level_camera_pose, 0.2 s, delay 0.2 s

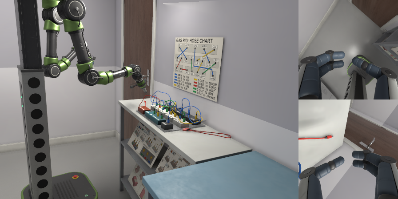R -41 346 1773, 10 46 88, -53 -73 44, 17, tips 0 -17 130, 12 16 130, -12 16 131. L -497 276 1943, -9 94 33, 86 24 -44, 16, tips 0 17 130, 12 -16 131, -12 -16 130. Base. Camera 1334, 1 24 97, 100 -3 0
R490587693510546588447427544017t500500500i500500500m500500500 L376569736491594533586524456016t500500500i500500500m500500500 B500500500

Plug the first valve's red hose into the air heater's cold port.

R494599705493565576418453533017t500499500 Li500501500m500501500
